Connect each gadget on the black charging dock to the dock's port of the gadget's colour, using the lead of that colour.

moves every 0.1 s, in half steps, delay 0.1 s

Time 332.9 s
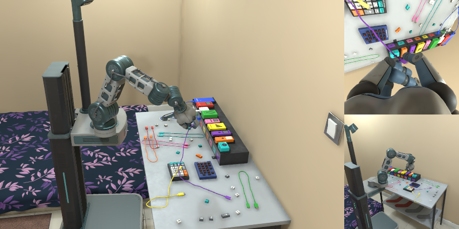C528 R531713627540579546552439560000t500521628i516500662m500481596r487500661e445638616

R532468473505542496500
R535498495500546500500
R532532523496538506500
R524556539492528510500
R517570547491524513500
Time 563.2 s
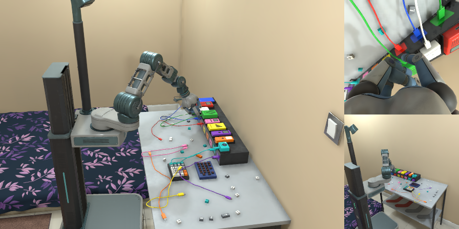C528 R545757738548587508584451524000t500521628i513500660m500481595r486500661e477655692

R504502500502500490500
hold
R505500502
R507496501498500510500
R510492502497500519500
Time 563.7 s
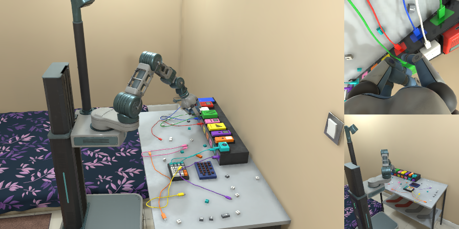C528 R545758737551586508582449524000t500521628i512500660m500481595r486500661e477655692

R510494502498500516500
R507498501500500504500
R505502502502500490500
R504504500503500483500
R504502500502500486500
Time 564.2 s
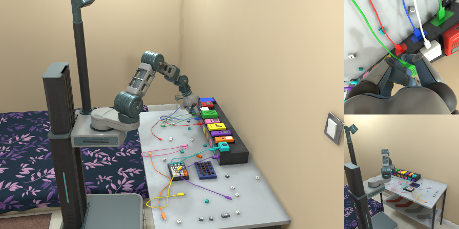C528 R546757738547588508585453524000t500521628i512500660m500481595r486500661e477655692

hold
R505500502
hold
hold
R509498500500500504500
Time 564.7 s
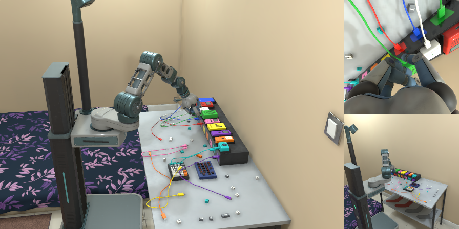C528 R546757738550586508583449524000t500521628i512500660m500481595r486500661e477655692

R512496501500500509500
hold
hold
R507500501502500495500
R507502501502500490500
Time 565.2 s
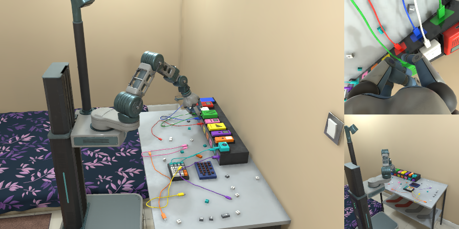C528 R546757738547588508585453525000t500521628i512500660m500481595r486500661e478655692

hold
R507500501
R510498502500500500500
R510498502501500502500
hold
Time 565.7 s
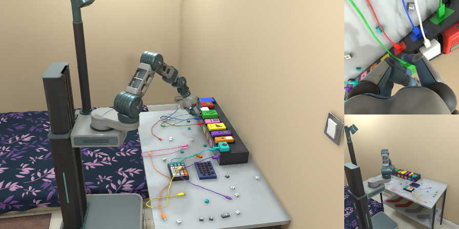C528 R547757738549587508584451525000t500521628i512500660m500481595r486500661e478656692

hold
R512500501
hold
hold
R506500499
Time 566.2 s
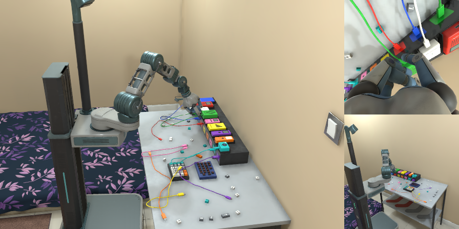C528 R547757738548587508584451525000t500521628i513500660m500481595r486500661e478656692

R502500499
R502500499
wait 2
Ri508500501r496500501
Ri509500500r494500500
Rr493500500
